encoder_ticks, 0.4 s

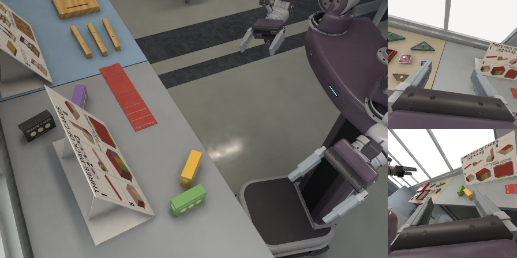R joints 56 2 81 102 -105 -79 -166, 298 -166 1163, 64 75 -16, 68 -65 -33, 94. L joints 47 -10 36 126 -45 -35 -156, 394 414 1263, 80 26 -55, 32 -95 2, 94. Torso joints 905. Base. Camera 730 695 1888, -17 -60 -78, -98 20 6
2691,2074,2970,3213,851,1144,161,94,2579,1937,2461,3486,1537,1653,271,94,905,0,0,2048

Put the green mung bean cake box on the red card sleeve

2687,2073,2971,3214,854,1144,160,94,2579,1941,2462,3483,1537,1652,270,94,905,47,-92,2133
